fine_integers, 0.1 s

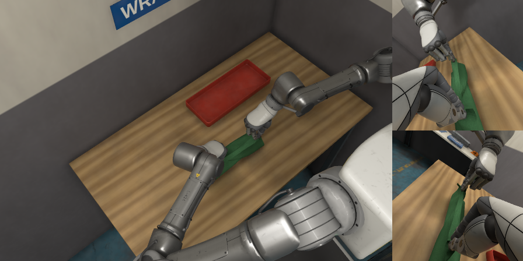R 472 25 114, 0 2 -100, 4 100 2, 0, tips 17 40 135, 19 53 135, 7 49 67, -11 46 60. L 444 212 119, 0 -2 -100, -31 95 -2, 0, tips 17 -41 135, 18 -55 135, 7 -48 68, -11 -47 60. Base. Camera -31 541 1269, 47 -25 -85, -51 -86 -3
47157,2514,11409,577,31397,286,0,1670,3987,13508,1860,5300,13490,678,4851,6747,-1063,4602,6020,44445,21194,11856,-4862,31020,-277,0,1690,-4105,13496,1807,-5453,13539,724,-4832,6757,-1080,-4677,6028,0,0,0

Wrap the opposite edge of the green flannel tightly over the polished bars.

50165,2647,11325,582,31397,281,0,2159,7834,11534,2517,1899,11408,678,4851,6786,-1060,4566,6059,47494,21828,11760,-4885,31031,-266,52,2207,-7929,11538,2608,-1840,11435,699,-4833,6796,-1078,-4605,6062,-10,-11,-1
